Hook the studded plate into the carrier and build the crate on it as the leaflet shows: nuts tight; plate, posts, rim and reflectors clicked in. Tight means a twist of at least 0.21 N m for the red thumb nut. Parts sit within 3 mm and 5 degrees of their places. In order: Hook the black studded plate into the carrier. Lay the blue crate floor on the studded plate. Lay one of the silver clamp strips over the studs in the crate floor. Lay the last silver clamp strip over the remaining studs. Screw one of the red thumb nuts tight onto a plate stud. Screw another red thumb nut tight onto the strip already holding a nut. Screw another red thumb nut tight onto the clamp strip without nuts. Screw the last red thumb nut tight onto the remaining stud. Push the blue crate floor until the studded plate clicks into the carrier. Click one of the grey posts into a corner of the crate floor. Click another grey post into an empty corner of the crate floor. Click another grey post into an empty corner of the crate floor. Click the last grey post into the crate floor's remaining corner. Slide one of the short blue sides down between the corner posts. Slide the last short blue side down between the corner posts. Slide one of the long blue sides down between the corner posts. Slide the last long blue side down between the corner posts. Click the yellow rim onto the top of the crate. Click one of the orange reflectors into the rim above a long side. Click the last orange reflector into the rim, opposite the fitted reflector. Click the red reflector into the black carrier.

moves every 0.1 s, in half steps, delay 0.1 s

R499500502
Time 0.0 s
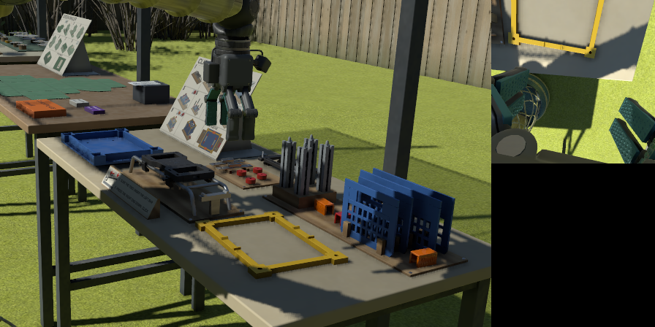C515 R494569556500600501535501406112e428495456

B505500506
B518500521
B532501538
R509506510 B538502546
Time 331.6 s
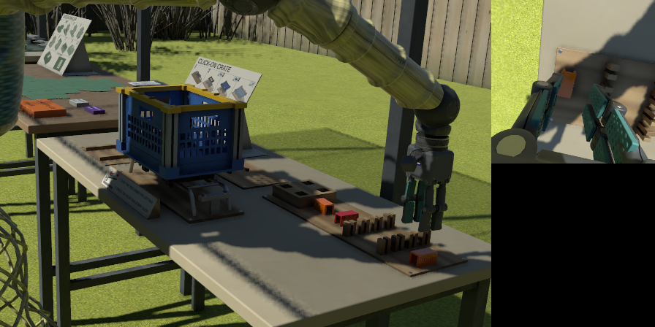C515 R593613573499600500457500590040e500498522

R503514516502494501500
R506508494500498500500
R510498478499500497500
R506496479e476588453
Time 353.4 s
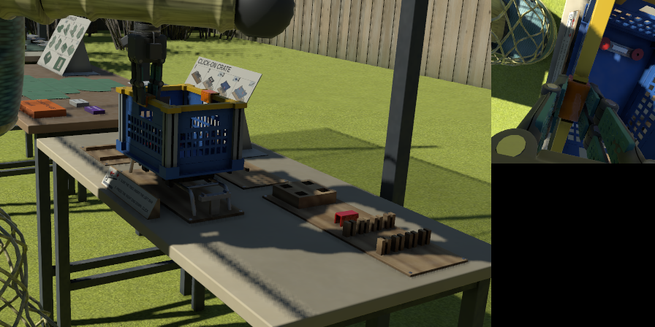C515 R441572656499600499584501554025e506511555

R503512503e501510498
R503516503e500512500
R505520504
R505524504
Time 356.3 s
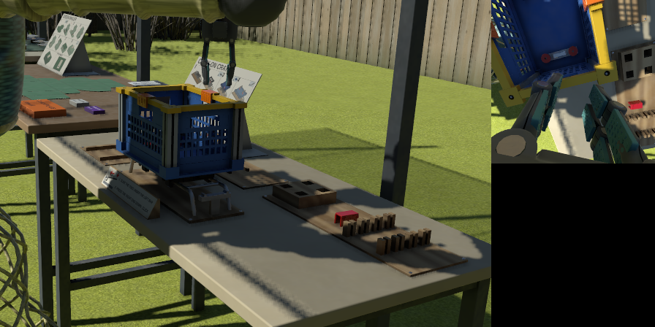C515 R487556644499600500600501500040e501503526

R590504475501532498500e490508473
R587514476501524498500e492510476
R585526477499516497500e495508485
R576542478498520499500e496516488
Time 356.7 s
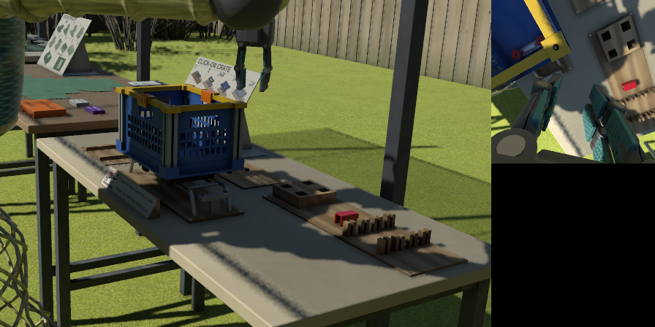C515 R507558638499600500598501479040e499504519

R571554481501528498500e495524490
R571566481501532498500
R571566481501530498500
R571570481501528498500
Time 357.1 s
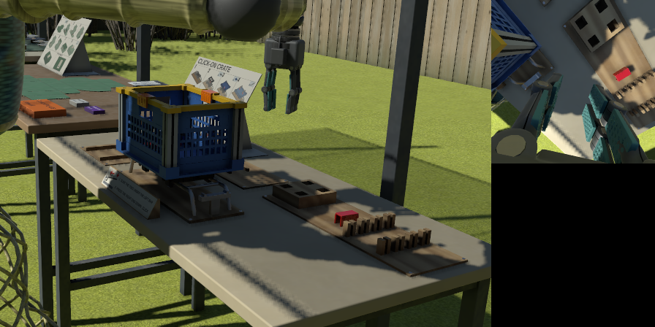C515 R523571634498600500591501459040e498508517

R573568481501528498500e501528504
R573568481499528497500e501532504
R573568481499528497500e502530511
R574568482501530498500e503524514
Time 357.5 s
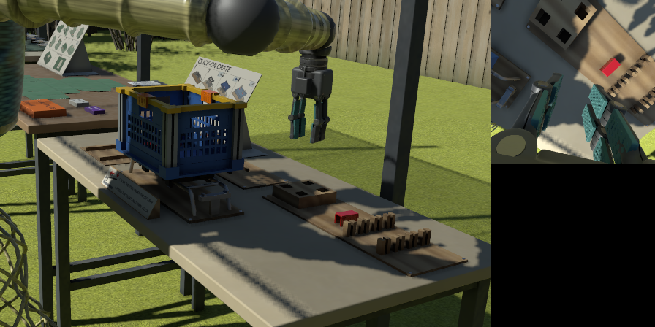C515 R540586629499600500580501440040e498514517

R573568481501528498500e503528516
R569574480501530498500
R566576483501532498500
R555584488499530497500e503538527
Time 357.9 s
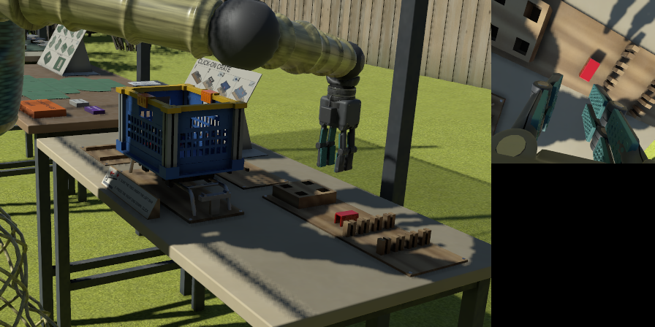C515 R556601625498600501564501423040e499520521

R541588491499528497500
R520590497501520498500
R508578501501512496500e500534517
R499546504
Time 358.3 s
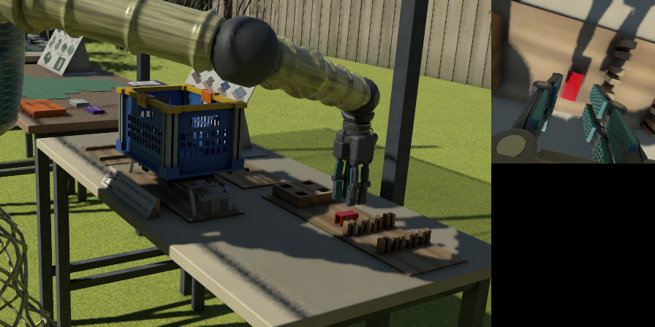C515 R564620623499600500549501413040e499528527

R497516503501502498500
hold
hold
R496514501498500499500
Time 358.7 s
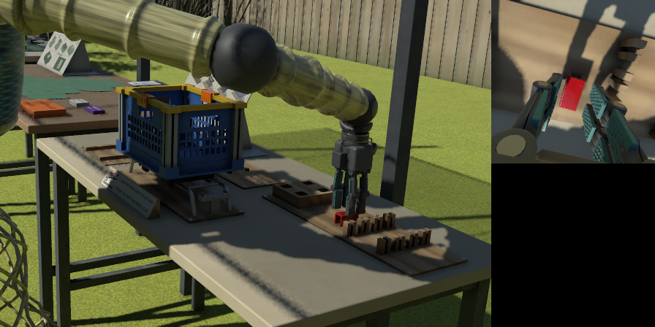C515 R564624623500600501548501412040e499531528

R495530502
R495532502
R497520501
R500510500
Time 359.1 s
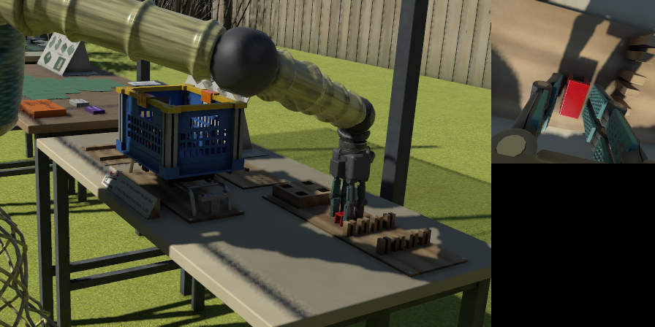C515 R563630623500600500548500412040e499532529

hold
R497500501
R497498501500498500460
hold
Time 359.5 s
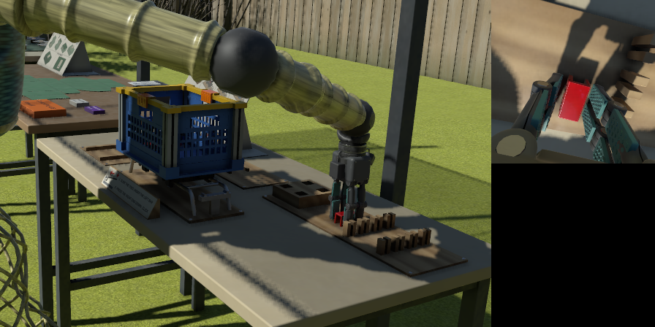C515 R563631623500600500548500412040e499533530

hold
hold
hold
hold
R484462503e497492484
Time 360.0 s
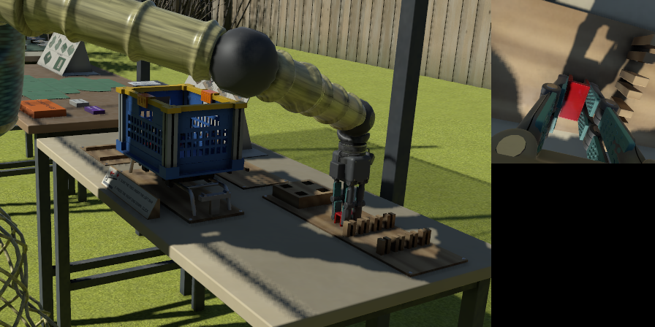C515 R563631623500600500548500413025e499532530

R467426503e495474466
R444418503e494464457
R421430506e492466457
R411444506499498502500e490474458
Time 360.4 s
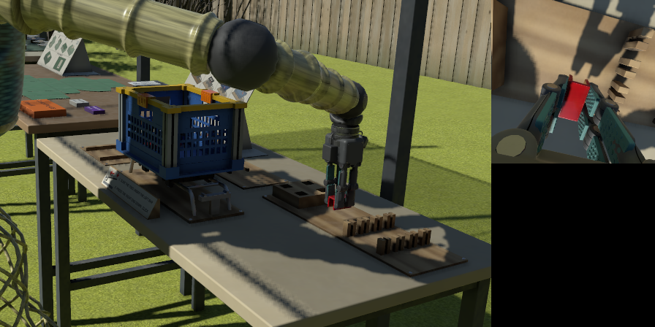C515 R556618624501600500548500413025e498528523

R406448507e488480462
R402452505e489484466
R404452506499498502500e490480469
R404452508e492484476
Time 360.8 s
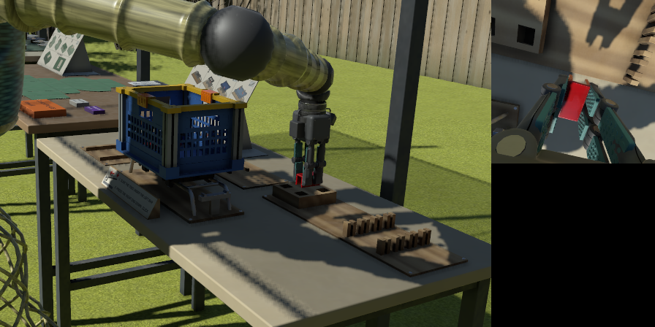C515 R537607624501600500549500413025e496523514

R404452508e492484476
R404454508501498504500e493486483
R406452507e495484485
R406450507499498502500e496486488
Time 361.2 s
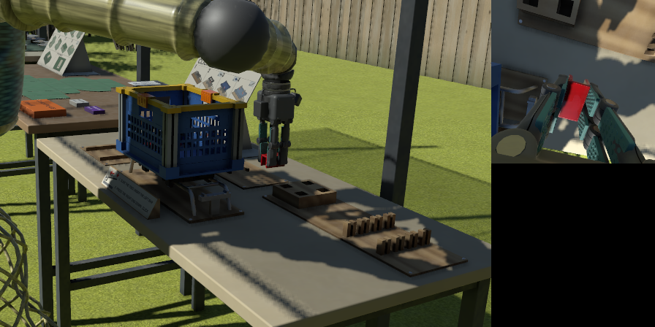C515 R516596626500600500551500414025e494519509

R404452508e498488493
R402458507e501488498
R406470507499498502500e502492501
R432514505e502508505
